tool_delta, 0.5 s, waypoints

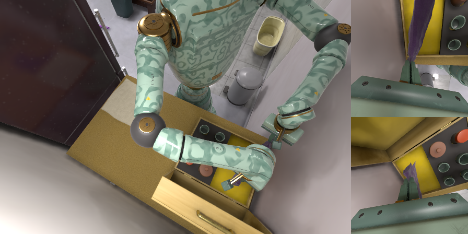R 226 641 22, 14 98 -14, -68 20 70, 2. L 367 641 161, 16 97 -16, -67 23 70, 2. Base. Camera 880, -2 93 38, 100 2 0

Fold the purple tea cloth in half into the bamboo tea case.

R493420547509492469503 L501475535509492469503 B500500500
